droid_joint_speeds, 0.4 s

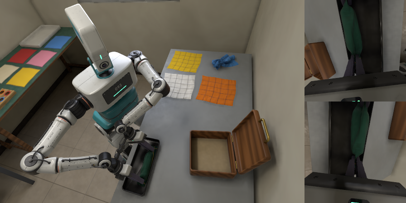R joints 102 70 -123 123 57 -42 -46, 482 -259 25, 50 22 -84, 77 34 55, 6. L joints 92 -16 -108 91 67 -94 44, 407 -85 25, 50 22 -84, -76 -34 -55, 6. Torso joints 311. Base. Camera 825 -322 1052, -50 39 -77, 74 65 -15

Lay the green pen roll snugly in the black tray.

[0.00, 0.00, 0.00, 0.00, 0.01, 0.00, 0.00, 0.84, 0.00, 0.00, 0.00, 0.00, 0.00, 0.00, 0.00, 0.84, 0.000, 0.000, 0.000, 0.000]
